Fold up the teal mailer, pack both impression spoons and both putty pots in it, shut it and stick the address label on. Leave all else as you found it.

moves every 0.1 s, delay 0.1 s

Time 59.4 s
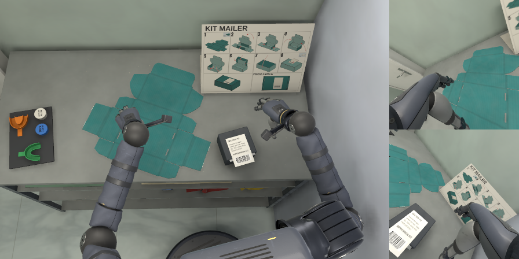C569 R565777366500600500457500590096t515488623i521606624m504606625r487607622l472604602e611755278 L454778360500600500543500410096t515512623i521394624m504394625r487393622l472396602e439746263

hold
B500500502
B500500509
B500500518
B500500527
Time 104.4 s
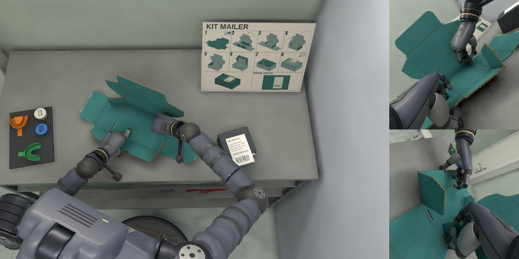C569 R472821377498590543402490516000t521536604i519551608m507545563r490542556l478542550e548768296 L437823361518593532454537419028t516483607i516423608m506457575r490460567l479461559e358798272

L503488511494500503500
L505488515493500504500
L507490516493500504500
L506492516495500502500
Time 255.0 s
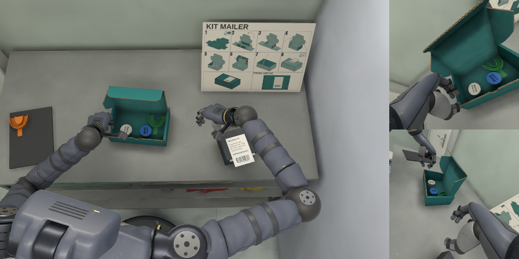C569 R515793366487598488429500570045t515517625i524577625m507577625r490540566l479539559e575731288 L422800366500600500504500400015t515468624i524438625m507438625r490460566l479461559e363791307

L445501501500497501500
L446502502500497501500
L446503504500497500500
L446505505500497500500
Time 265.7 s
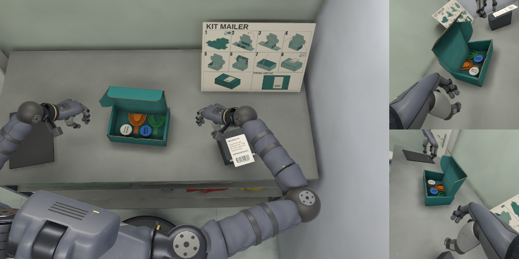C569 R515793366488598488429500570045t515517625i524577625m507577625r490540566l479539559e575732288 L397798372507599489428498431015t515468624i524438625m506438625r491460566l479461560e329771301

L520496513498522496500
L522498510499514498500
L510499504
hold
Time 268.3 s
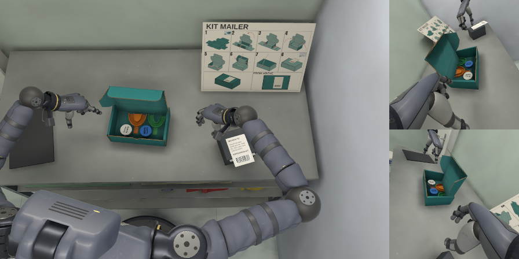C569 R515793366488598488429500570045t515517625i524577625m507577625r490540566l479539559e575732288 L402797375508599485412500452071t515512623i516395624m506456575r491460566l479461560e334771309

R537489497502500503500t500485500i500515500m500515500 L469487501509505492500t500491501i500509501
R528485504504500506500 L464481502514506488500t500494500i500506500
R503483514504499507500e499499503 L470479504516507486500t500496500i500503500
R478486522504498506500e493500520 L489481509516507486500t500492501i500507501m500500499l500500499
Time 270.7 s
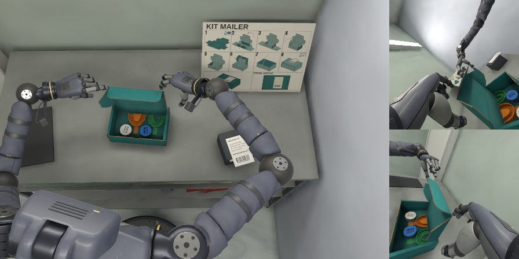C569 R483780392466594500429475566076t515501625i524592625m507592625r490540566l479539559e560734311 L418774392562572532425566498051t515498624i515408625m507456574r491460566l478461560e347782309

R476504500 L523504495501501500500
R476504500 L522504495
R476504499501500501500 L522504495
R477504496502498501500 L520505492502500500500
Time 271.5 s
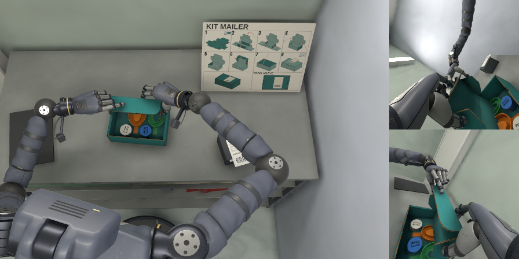C569 R467785384461591512424461551077t515501624i523593625m507592625r490540566l479539559e558739312 L431782379566564540426564520052t514499624i515408625m507456574r491460566l478461560e351789302

R502521477512490503500 L494528475518511504500t501500501
R503523483510491503500i501498501 L495529479515508507500
R503522487509493505500 L498528482511501510500
R503522490509494507500 L502526484508495510500i500502500
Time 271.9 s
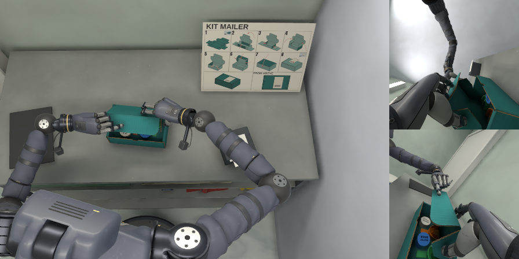C569 R467793375454586521420449533077t515501624i524594625m507592625r490540566l479539559e562751302 L429793368567558547425550544053t515499625i515407625m506456574r491460566l478461560e350793290

R504523493509495510500i500497500 L500527490505497501500t500493500i500509501m501500499r500500499l501500499
R504524497508496512500 L497528497502501491500m501500497r500500498l501500498
R503517500505498508500t500501500 L497519501500502491500i501508501r500500497l500500497
Lt501496500i501508500m500500497
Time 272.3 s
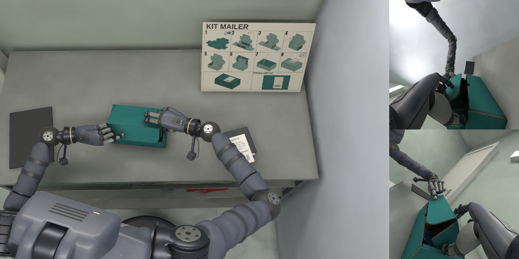C569 R468800372441575528427435521071t516505624i524591625m507592625r490540566l479539559e558768292 L429803364567553552426549545044t513493625i514411626m507456572r491460564l479461558e351796281

Rt500494500i500501500 Lt504498500i501507500m500500497r499500498l500500498
R498508503t499492500 L499503503t505497500i500507500m500500497r499500497l501499498
Rt499491500 Lm500500497l501499498
Rt499490499 Lt505500500r500499498l500499498
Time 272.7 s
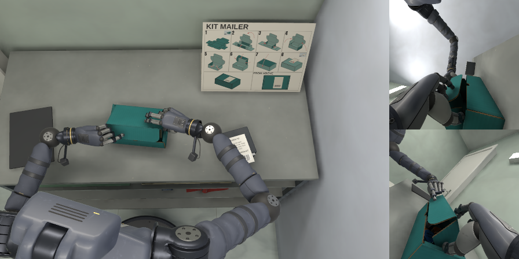C569 R469800372441575529427435521070t516508625i524592625m507592625r490540566l479539559e557769291 L429804364568552552426550546040t513490625i515414626m507456568r490460561l479460555e352796281

Rt499488499 Ll500500499
Rt498487499 Lt504501500i500503500m500500501r500499500
R499508501502498503500t498486499e496506499 L501504503498497505500t503502500m500500502r500500501l501501501
R500508499504495504500t498485498e493511497 L503505503498494512500i500502500m500500502r500500502l501501502
R500509499504495504500t498485498e492512496 L505506505498489515500t503503500m500500502r500500502
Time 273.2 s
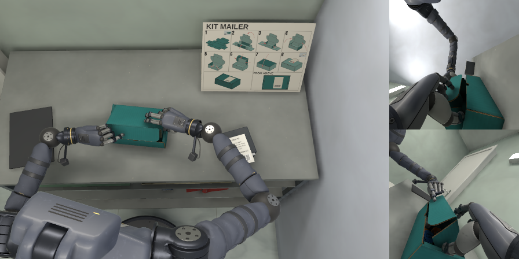C569 R468800372440574529428434519071t516506625i524592625m507592625r490540566l479539559e557769291 L429804364565554553424548544038t513489624i514415626m507456568r490459560l479460554e351796281

Rt498484498e494509498 L506505506497484514500t503503500i501503500m500500502r500500502l500500502
R497510500504497496500t499484498 L505505505499487511500m500500502r500500502
R494512498508494487500t499483497 L502505503502496507500m500500502
R493514497512492482500t499482497 L499505503504503506500r500500501l500500501
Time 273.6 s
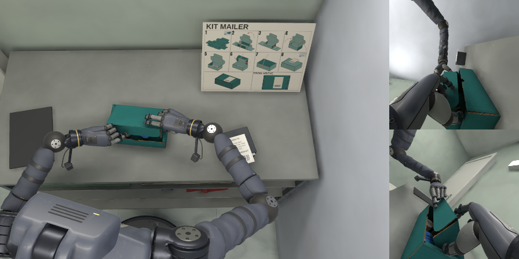C569 R468800371438573530427433511072t515505625i524592625m507592625r490540566l479539559e557770291 L430806365544566561410532530037t512488624i516416626m507456571r490459563l479460557e348795280

R493516495514491480500t499482497 L499505502504507507500
R504512495510494480500t498482497 L498500500502506505500m500500501r500500501
R519505496505498481500t498481496 L496492497
R520502496501501482500t501489497 L490485494500500500500
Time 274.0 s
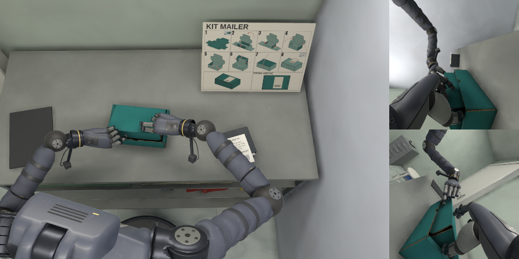C569 R467802369456582538411455493079t513500625i522595625m507592625r490540566l479539559e560762296 L430807364543566562410522539036t512487624i516417626m506456572r490459564l478460558e346793283

R510501494501501483500t501508501i502494501 L483482491
R500502493501502482500t501513503i502494501e502475515 L478483489t500505500i499494500m500500502r500500502l500500501
R497504493501502480500 L476485489t500508500i500490500
R496504496501502480500t501505501i501496500 L473483491i500492500
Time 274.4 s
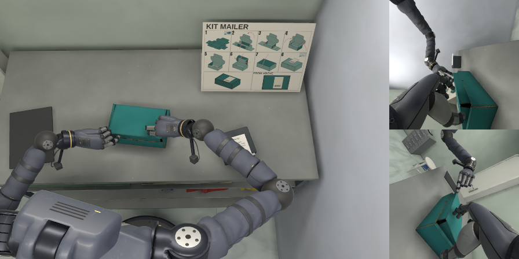C569 R473803367480589540402480495082t514496623i524593625m507592625r490540566l479539559e564751299 L424800361543566562410522539040t515492624i515416626m506456573r490459565l478460558e339789280

R498505497501502481500i501497500 L470480492t500504500l501500501
R498504498501502484500t500501500 L477484494
R498503498501502486500
R498505499501501491500i500499500 L499499500
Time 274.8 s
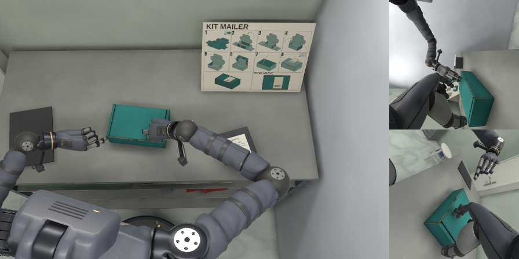C569 R473805365506591542400507498076t515501624i524591625m507592625r490540566l479539559e560747306 L412793357543566562410522539051t515499624i515408626m506456575r490459566l479461559e330783275

R500508500500501496500
R502509500i500502500
hold
Ri502503501
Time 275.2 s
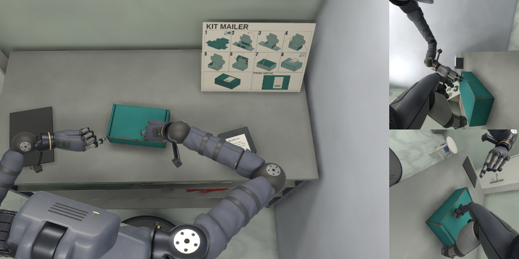C569 R472806364513590542401514499074t515501624i523589625m507592625r490540566l479539559e558748309 L412792357543566562411522539052t515499624i515408626m506456575r490459566l479460560e330783274

R502508502500500498500i502504501
Ri502505501
Ri502506500
hold
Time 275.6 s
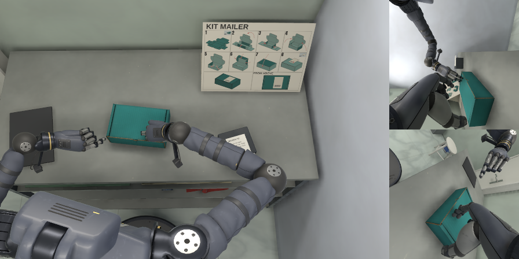C569 R472805364512590543401514499074t515501624i523588626m507592625r490540566l479539559e558748308 L412792357543566562410522539052t515499624i515408626m506456575r490459566l479460560e330783274

Ri503507499
Ri503508499
L499501503
Ri504509499
hold
Ri504509499
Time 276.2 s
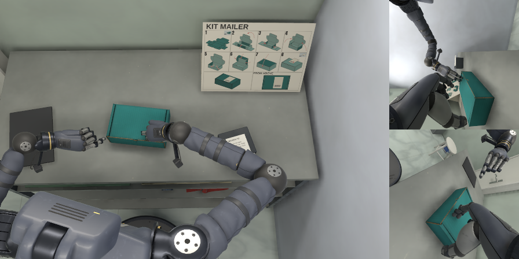C569 R472805365512590543401514499075t515501624i523590626m507592625r490540566l479539559e558748308 L412792357543566562410522539052t515499624i515408626m506456575r490459566l479460560e330783275

Ri504510498 L500501502
R502503501499501498500t500505500i502499499m500494500 L500501504498498501500t500494500i500504500
R505485499499502499500t500512500i501490500m500488500 L499501508494495502500i500509500
R513470495500505502500t500512500i500487500m500488500 L499500512490492502500t500495500i500503500
R528472488500511507500t500511500i499487500m500488500 L499500512488490503500t500495500i500503500
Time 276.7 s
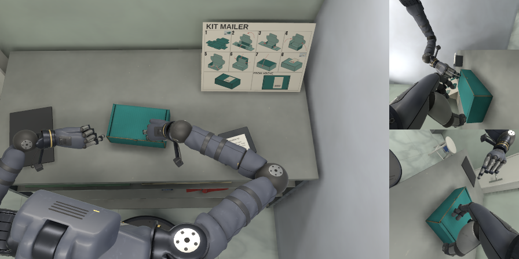C569 R474801365513590542401513501060t515509625i525584625m507583625r490540566l479539559e559747308 L411793360539570560408523533043t515494624i515414626m506456575r490459566l479460560e330783276

R540485481500517510500t500510500i499488500m500488500 L500500511487490504500t500494500i500505500m500500499r500501499
R546493479500519512500t500509500i500489500m500489500 L500500511487490503500t500499500i500499500r500501500
R546496480500519513500t500509500i500495500m500495500 L499501512488490503500t500494500i500505500
R546497480500519512500t500503500i500497500m500497500 L499501513488490503500t501480498i501518498m500500498r500499498l500500498
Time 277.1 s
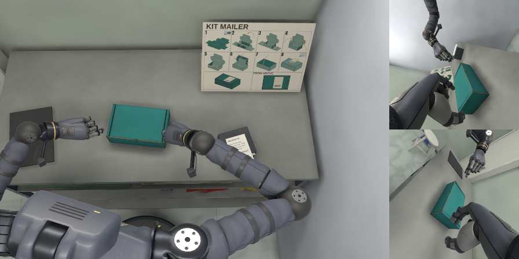C569 R491795357509592539403498526033t515521625i524569625m507569625r490540566l479539559e572742290 L411793364527582550404523514038t515489624i515416626m506456574r490460566l479461560e331782284

R545498480500518512500t500504500 L498501513488490503500t500501500i500500499m500500501r500499500l500501500
R545498480500518512500t500505499i500497500m500497500 L498501513488490503500t500507500i500494500
R546497479500519513500t500501500i500499500m499500500 L499501513488490503500r500500501l500500501
R546497479500519513500t500501500 L499501513487490503500
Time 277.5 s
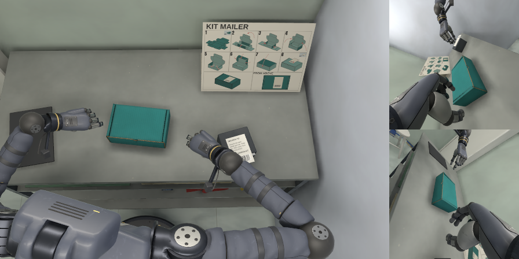C569 R510794348502593538416481551025t515527624i524567625m507566625r490540566l479539559e580731265 L409794370516591537402520495034t515487624i515419625m506456574r490459566l479461559e334781293

R546498480499519512500t500499500m500501500 L499501513487489503500
R545498480499519512500 L499501513488490503500
R545498480500519512500 L498501514488490504500e513499520
R546498479500519512500e491464478 L498502514488490504500
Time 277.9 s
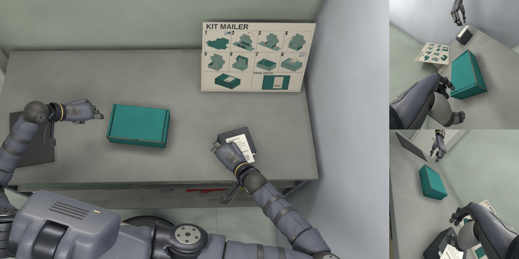C569 R530792339495593538439467572026t515526624i524567625m506567625r490540566l479539559e580717245 L409795375508598521403512477037t515489624i515418626m506456575r490459566l479461560e338780302

R547498479500519513500e491462485 L499502513488490503500
R546498480500518512500 L499502514488490503500
R540497483500516510500 L499501512489491503500
R523499490500509506500 L499500507
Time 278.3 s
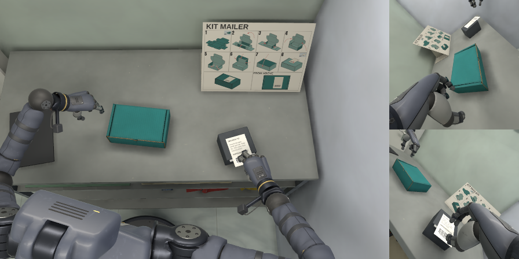C569 R549791330489591540468459585026t515526624i524567625m506567625r490540566l479539559e576702237 L408796380501600503408502462037t515489624i515418625m506456575r490459566l479461560e343779310

R506500497500503502500
R500500500
R499500500
hold
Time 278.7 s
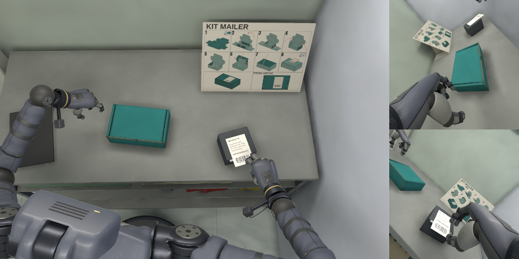C569 R553791328488590541474457587026t515526624i524567625m506567625r490540566l479539559e575700236 L408796381500600500409500459037t515489624i515418626m506456575r490459566l479461560e345778313

hold
L501500498
hold
R499500499
hold
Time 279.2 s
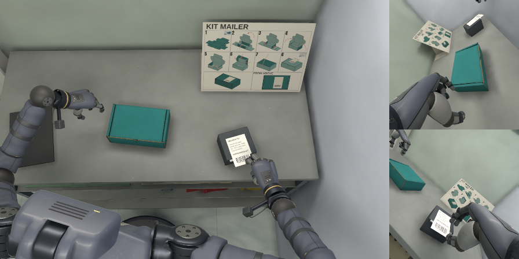C569 R553791328488591541474458587026t515526624i524567625m506567625r490540566l479539559e575700236 L408796380500600500409500460037t515489624i515418626m506456575r490459566l479461560e345778312

hold
hold
R501513498509500503500
R501526497518499506500
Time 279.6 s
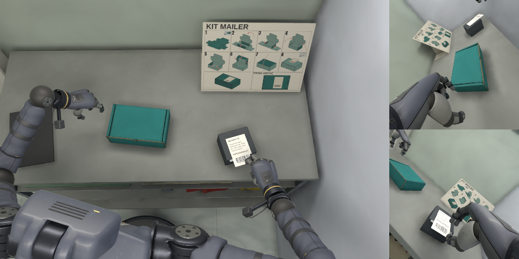C569 R553791328488590542474456586026t515526624i524567625m506567625r490540566l479539559e575700236 L408796380500600500409500460037t515489624i515418626m506456575r490459566l479461560e344778312

R501531497522499507500
R501531499522500507500
R498530507522500507500 L500500500
R495526515521500506500
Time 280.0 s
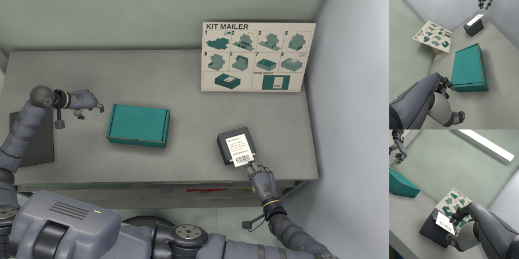C569 R553804328479570568480429567026t515526624i524567625m506567625r490540566l479539559e580715244 L408796380500600500409500460037t515489624i515418626m506456575r490459566l479461560e344778312

R493516519513500503500
R493506519505500501500
R495500515
R496499510
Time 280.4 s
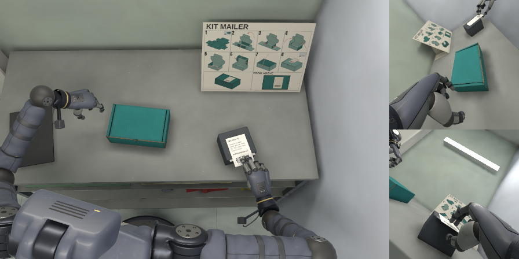C569 R550809337475557578483418554026t515526624i524567625m506567625r490540566l479539559e580732255 L408796380500600500409500460037t515489624i515418626m506456575r490459566l479461560e344778312

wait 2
R500500500
hold
R500500500t500504500i500496500m500496500
Rt500505500i500495500m500495500
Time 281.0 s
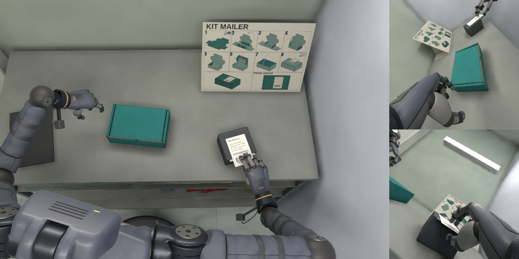C569 R549809339476557578483418555026t515526624i524567625m506567625r490540566l479539559e580732256 L408796380500600500409500460037t515489624i515418626m506456575r490459566l479461560e344778312

Ri500495500m500495500
Rt500504500i500495500m500495500
Rt500503500i500495500m500495500
Rt500504500i500495500m500495500
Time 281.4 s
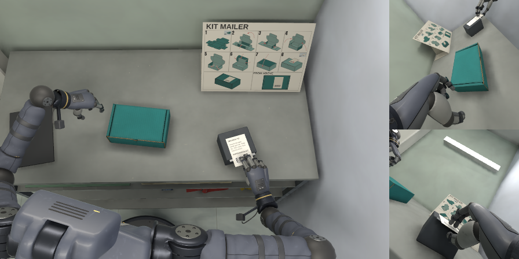C569 R550809339476557578483418555015t515531624i524561625m506561625r490540566l479539559e580732256 L408796380500600500409500460037t515489624i515418626m506456575r490459566l479461560e344778312

Rt500504500i500495500m500495500
Rt500504500i500494500m500495500
Rt500504500i500500499m500500499
Rt500504500
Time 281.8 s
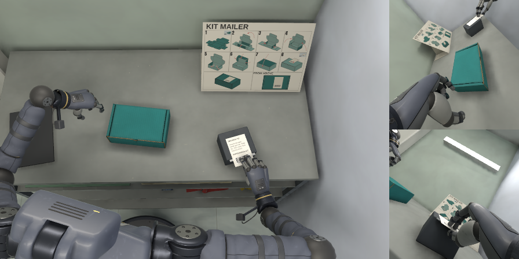C569 R550809339476557578483418555005t515536624i524556626m506557626r490540566l479539559e580732256 L408796380500600500409500460037t515489624i515418625m506456575r490459566l479461560e344778312

Rt500506500i499501499
Rt500501500i499499500m500499500
Rt500505498i499496499m500496499r500500499l500500499
Rt501508497i499494498m499494498r500500497l501500497
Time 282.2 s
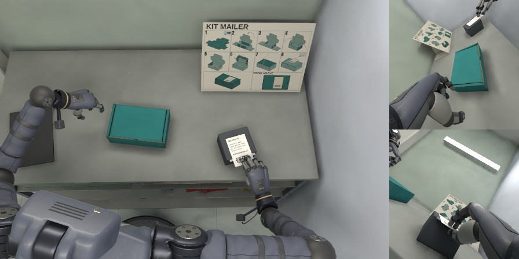C569 R550809338476557578483418555005t515538625i524558625m507558625r490540566l479539559e580732256 L408796380500600500409500460037t515489624i515418626m506456575r490459566l479461560e344778312

hold
R500497500t501506498i500496499m500496499r500500497l501500497
R500493501m500496498r500500497
R499486502t501505498i499495498m500496498l500500498
